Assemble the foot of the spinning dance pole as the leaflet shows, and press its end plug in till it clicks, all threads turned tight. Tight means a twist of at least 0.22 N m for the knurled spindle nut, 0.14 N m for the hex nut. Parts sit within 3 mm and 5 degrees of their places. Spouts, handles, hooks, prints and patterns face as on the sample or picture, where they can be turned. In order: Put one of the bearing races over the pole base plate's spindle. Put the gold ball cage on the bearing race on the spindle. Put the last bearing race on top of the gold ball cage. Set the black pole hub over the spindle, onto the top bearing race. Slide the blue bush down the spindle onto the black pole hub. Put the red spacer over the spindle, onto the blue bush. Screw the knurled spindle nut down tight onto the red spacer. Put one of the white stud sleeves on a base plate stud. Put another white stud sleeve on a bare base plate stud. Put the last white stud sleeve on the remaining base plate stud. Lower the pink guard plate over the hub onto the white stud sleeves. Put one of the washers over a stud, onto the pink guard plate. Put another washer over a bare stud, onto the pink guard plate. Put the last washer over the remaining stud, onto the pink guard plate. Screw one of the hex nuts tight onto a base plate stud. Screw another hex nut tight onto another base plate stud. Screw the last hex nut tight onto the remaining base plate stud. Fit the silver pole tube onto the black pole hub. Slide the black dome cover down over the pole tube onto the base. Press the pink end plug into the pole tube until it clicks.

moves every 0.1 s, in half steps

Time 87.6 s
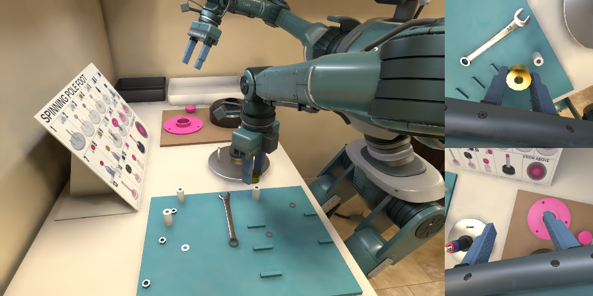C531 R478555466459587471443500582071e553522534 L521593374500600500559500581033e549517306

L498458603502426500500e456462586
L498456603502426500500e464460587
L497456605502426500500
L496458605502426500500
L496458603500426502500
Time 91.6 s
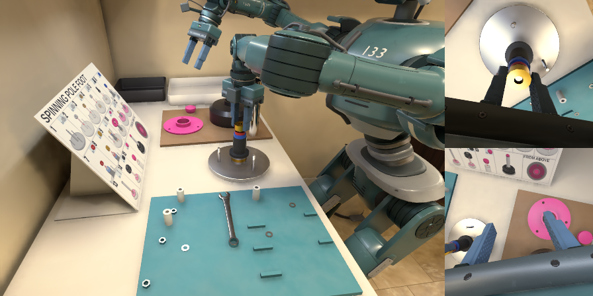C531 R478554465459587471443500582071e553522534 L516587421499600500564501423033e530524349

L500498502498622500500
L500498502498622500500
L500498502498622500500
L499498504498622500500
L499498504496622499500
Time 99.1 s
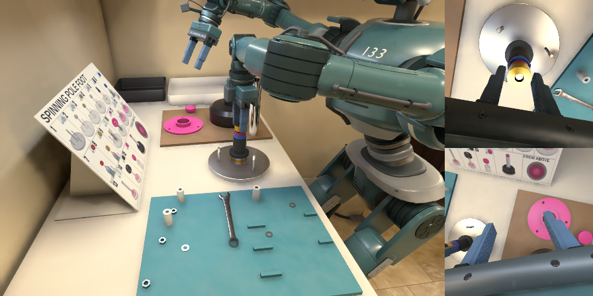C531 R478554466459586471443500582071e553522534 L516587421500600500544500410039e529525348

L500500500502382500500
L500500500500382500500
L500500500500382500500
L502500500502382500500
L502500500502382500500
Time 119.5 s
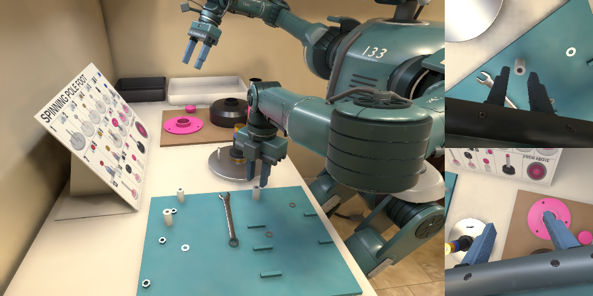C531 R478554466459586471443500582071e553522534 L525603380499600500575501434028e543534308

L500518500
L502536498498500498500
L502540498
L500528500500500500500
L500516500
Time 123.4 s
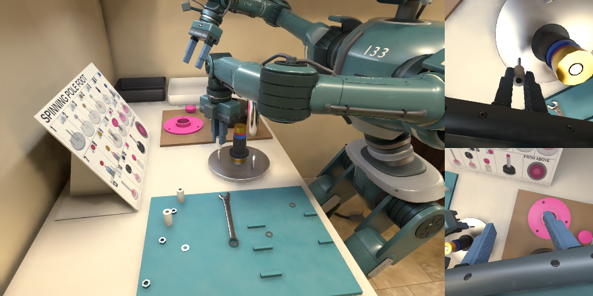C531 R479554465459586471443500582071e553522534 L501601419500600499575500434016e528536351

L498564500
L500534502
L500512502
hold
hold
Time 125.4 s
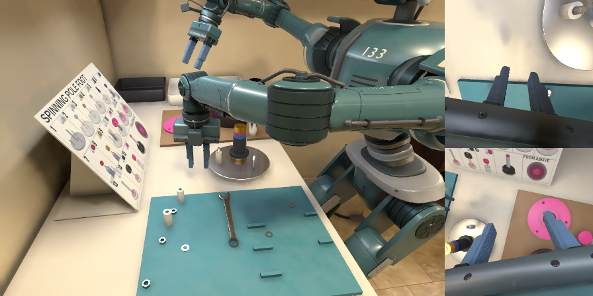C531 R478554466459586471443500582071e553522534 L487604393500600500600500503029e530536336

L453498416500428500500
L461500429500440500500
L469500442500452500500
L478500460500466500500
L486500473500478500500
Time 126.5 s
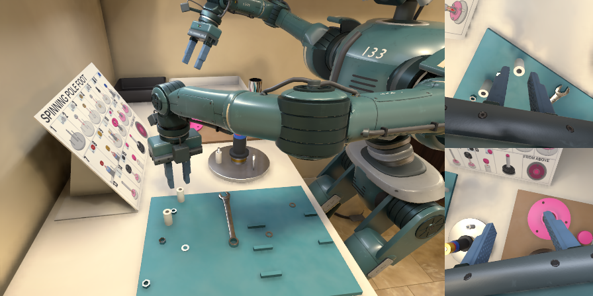C531 R478554466459586471443500582071e553522534 L478605377500600500588500548029e532537328

L502540498
L500530500
L500518500
hold
hold
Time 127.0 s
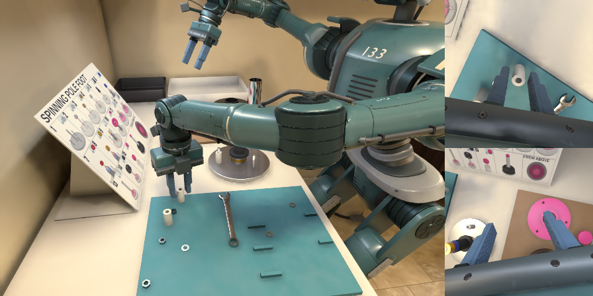C531 R478554466459586471443500582071e553522534 L478611377500600500588500548029e532541328

L500500500500500500471
hold
hold
hold
hold
hold
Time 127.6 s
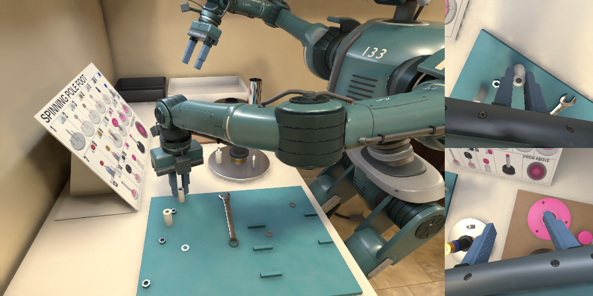C531 R478554466459586471443500582071e553522534 L478611377500600500588500548016e532541328

L502476500
L503450505500496500500
L515426519500484500500
L529424537500472500500
L544436556500458500500
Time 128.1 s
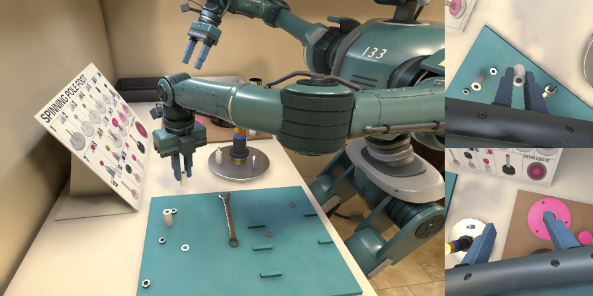C531 R478554466459586471443500582071e553522534 L481598380499600500582501557016e533534327

L552452567500450500500
L555462572500446500500e495464530
L555464572500444500500
L555464572502444500500
L555462574502444500500
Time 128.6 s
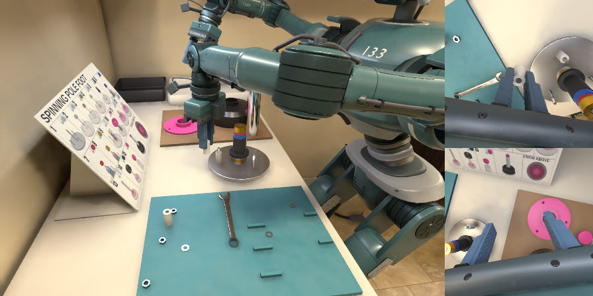C531 R478554466459586471443500582071e553522534 L495587399499600500547501588016e532525334

L555462572502444500500
L557464572500444498500
L555464572500444500500
L555464572500444500500
L555464572502444500500
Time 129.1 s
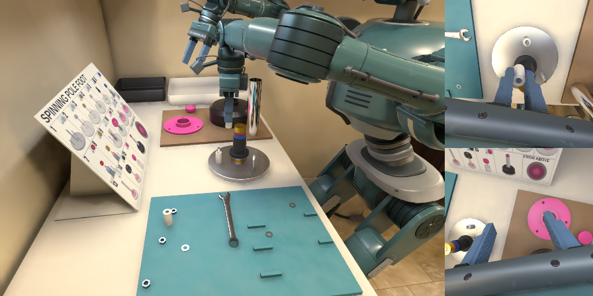C531 R478555466459587471443500582071e553522534 L509577418499600499499501600016e532517347

L555466572502446500500
L553486571502446500500
L550512567500448500500
L537554548500462500500
L524586530502476500500
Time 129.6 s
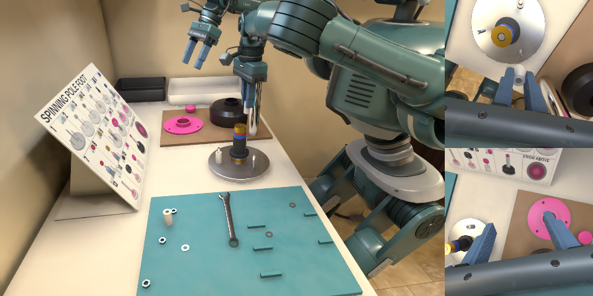C531 R478554466459586471443500582071e553522534 L522577435499600499456500590016e533513362

L510586512
L504562503
L500532500500500500500
L500512500
hold
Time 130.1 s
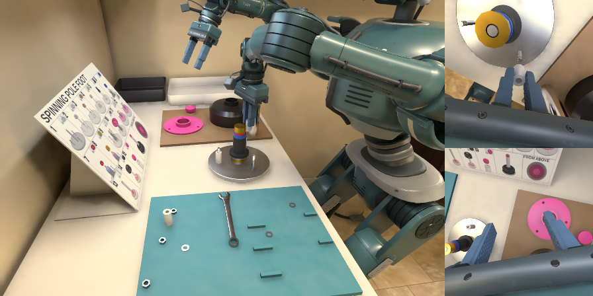C531 R478554466459586471443500582071e553522534 L523591436500600500452500588016e532519365

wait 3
L498500500
hold
L498500500
hold
hold
L494514497
L491526494
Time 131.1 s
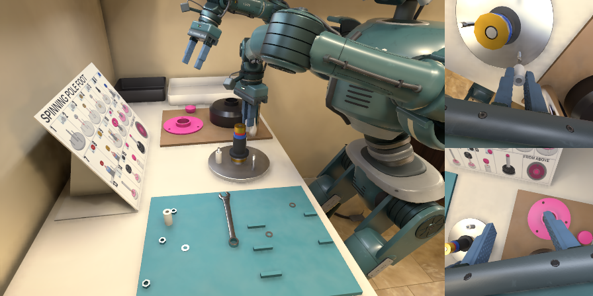C531 R478554466459586471443500582071e553522534 L523592436499600500452500588016e531519364

L491530494
L494528497
L498532500
L500540500
L500560500
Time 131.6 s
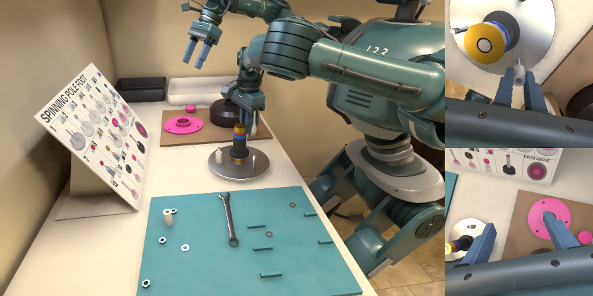C531 R479554465459586471443500582071e553522534 L521597435499600500452500587016e531522364

L502578500500500498500
L507574505
L506562503
L496502501500500500500
L495504503
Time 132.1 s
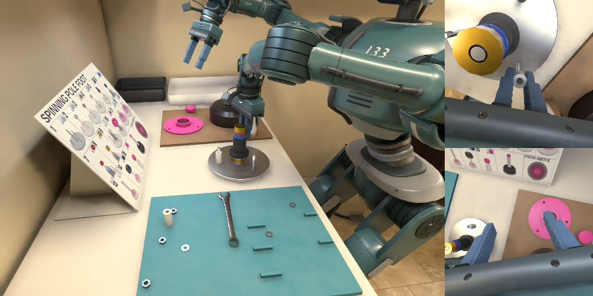C531 R479554465458586471443500582071e553522534 L521601435498600500452499587016e530524365

hold
L495504503
R498502502
R498504502
L498502502
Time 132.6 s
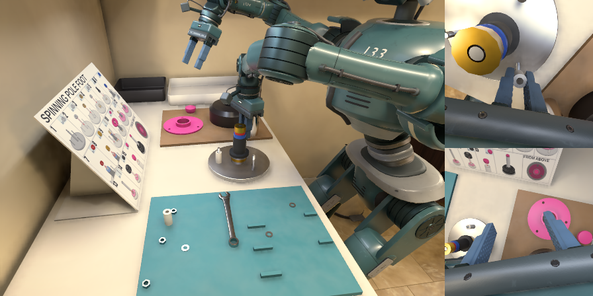C531 R479554466459586471443500582071e553522534 L521601435499600499452500588016e530524365

L498500500
L498498500
L498488500
L498472500
L498456500
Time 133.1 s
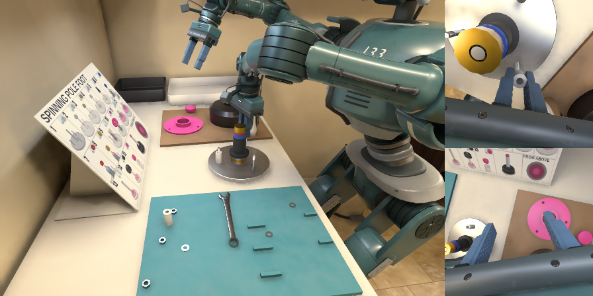C531 R478555466459587471443500582071e553522534 L520599435499600500451499587016e530523364

L504458501
L510468504
L517476509500500498500
L515488506
L506496503500500498500
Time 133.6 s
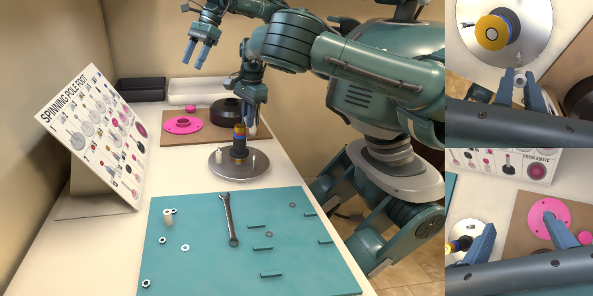C531 R478555466459586471443500582071e553522534 L523591436499600500451499587016e531519364

L500500500
hold
hold
hold
L500502500
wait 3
L502504500497500506500
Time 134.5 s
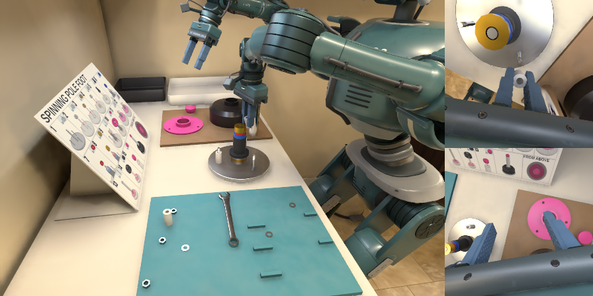C531 R478555466459586471443500582071e553522534 L523591436500600501451499587016e531519364

L502506500492500511500
L502508502489500518500
L502510502488500522500
L504512501486500526500
L504512501486500524500
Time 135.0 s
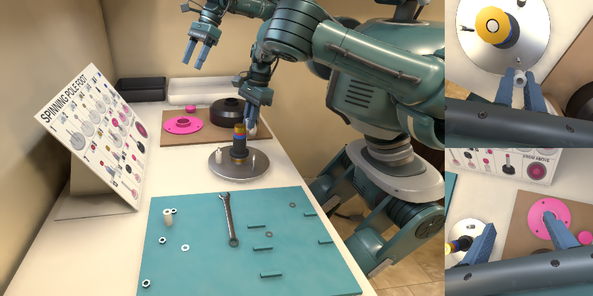C531 R478555466459586471443500582071e553522534 L523594437484598491451500587016e534515371

L502510502489500520500
L500506502494500513500
L500502500497500508500
hold
hold
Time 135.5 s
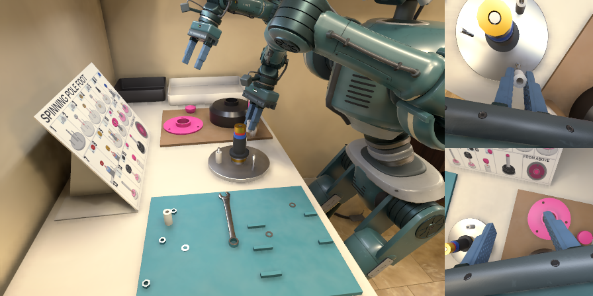C531 R478555466459586471443500582071e553522534 L524595437473595485451500587016e537513377

hold
L498502500
L496506497
L494508497
L494508497
L494508497
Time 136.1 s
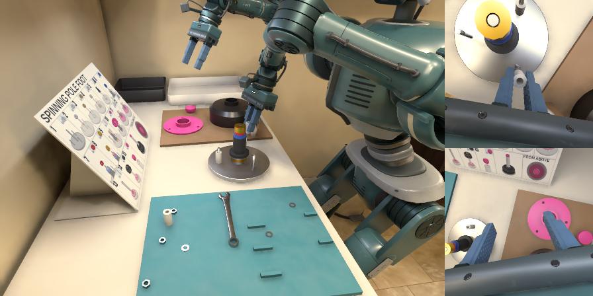C531 R478555466459586471443500582071e553522534 L523596436473595485451500587016e536513376

L494510497
L492510497
L494508497e492514497
L496508497e491520494
L498508500e491522494
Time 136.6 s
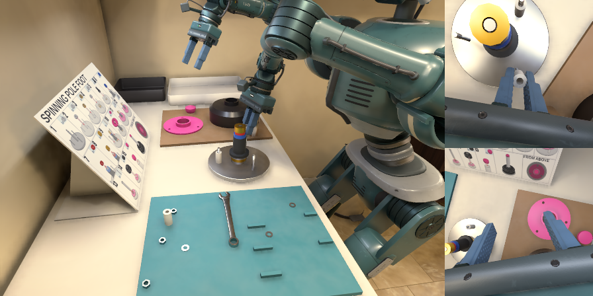C531 R478555466459586471443500582071e553522534 L521599436473595485451500587016e535516375

L498508500e493518495
L500508500
L500510500
L500510500
L500508500
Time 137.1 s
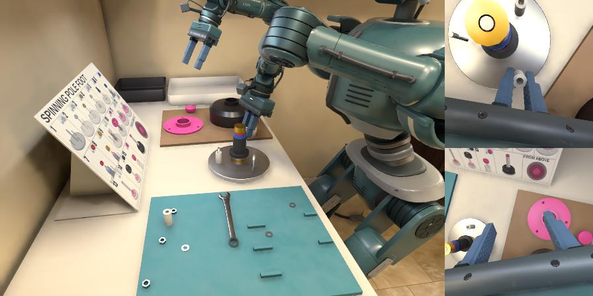C531 R478555466459586471443500582071e553522534 L521601435473595485451500587016e534519375

hold
hold
hold
L500516500e495520503
L500534502e488544496
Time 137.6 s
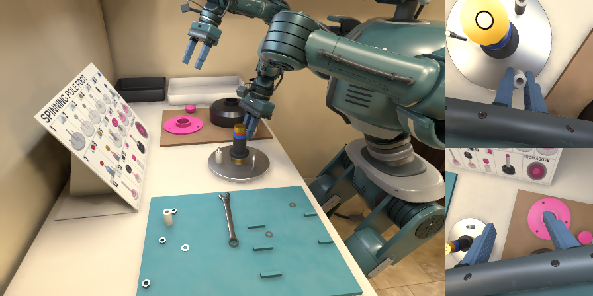C531 R478555466459586471443500582071e553522534 L521604435473595485451500587016e533521375

L500544500e486556496
L500540500e489554494
L500532500e492546497
L500522502e496530499
L500512502e498518500
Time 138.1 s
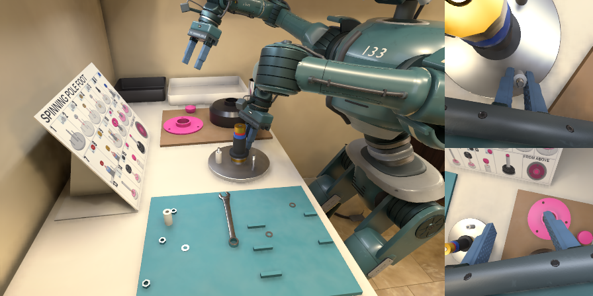C531 R478555466459586471443500582071e553522534 L521612435473595485451500587016e531533374

Le500506502
hold
hold
L500500500500500500510
hold
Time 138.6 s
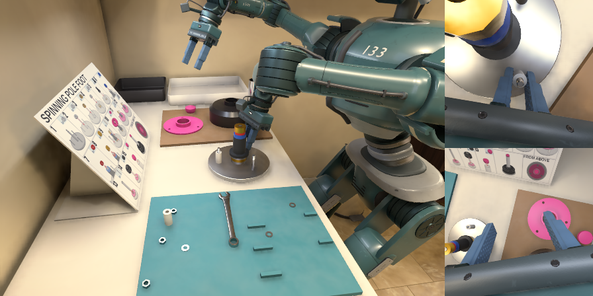C531 R478555466459586471443500582071e553522534 L521612435473595485451500587023e531534374

hold
L500500500
L500496500
L500476500
L500450500
L499420496
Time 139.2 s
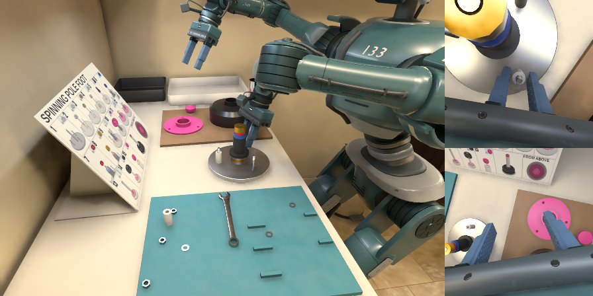C531 R478555466459586471443500582071e553522534 L521608436473595485451500587026e531531374

L497400493500502498500
L490392486
L484394475501502496503
L474404459501504496500
L464420444503508494500
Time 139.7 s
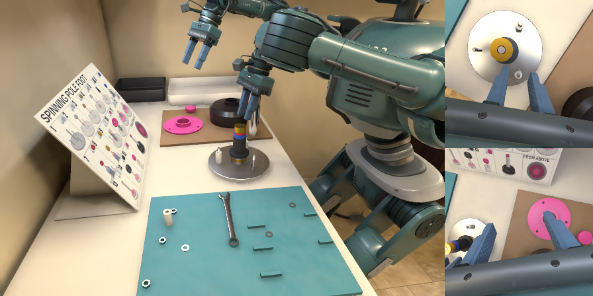C531 R478555466459586471443500582071e553522534 L518581430475596487453500588029e532518364

L453448426503510492500
L445474414504512490500
L442502408504512488500
L441522410504512490500
L443538412502510490500
